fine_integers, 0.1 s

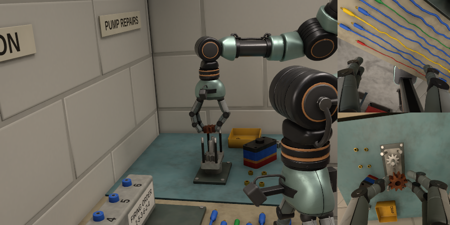R 478 -447 150, 0 0 -100, 87 -49 0, 32, tips 0 -16 145, 12 36 146, -12 31 149. L 545 237 163, 0 0 -100, 0 -100 0, 126, tips 0 75 145, 12 -74 147, -12 -74 147. Base. Camera 789 686 521, -15 -95 -26, -98 18 -8
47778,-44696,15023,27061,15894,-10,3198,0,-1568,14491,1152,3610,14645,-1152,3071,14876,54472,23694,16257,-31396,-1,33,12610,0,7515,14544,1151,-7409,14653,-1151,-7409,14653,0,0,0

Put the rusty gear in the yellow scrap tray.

47116,-45541,16930,27618,15014,-57,1698,0,-740,14130,1151,3604,14688,-1152,2181,14683,54542,23683,16229,-31389,0,39,12610,0,7516,14543,1152,-7410,14652,-1152,-7410,14652,-1,-8,-3
